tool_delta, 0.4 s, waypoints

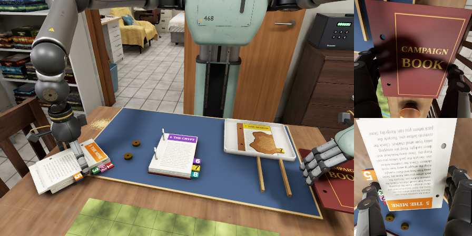R -324 458 495, -1 100 1, -66 -1 75, 126, tips 0 -76 144, 23 72 146, 0 72 146, -23 73 146. L 380 386 337, -3 100 1, 98 4 -21, 126, tips 0 79 144, 23 -72 146, 0 -71 146, -23 -72 146. Base. Camera 506, 0 54 84, 100 1 0

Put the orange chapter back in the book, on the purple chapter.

R499500508501500500488t500504501i500493502m500493502r500494502 L500501500500500500491t500481507i500509502m500511503r500510503 B500500500
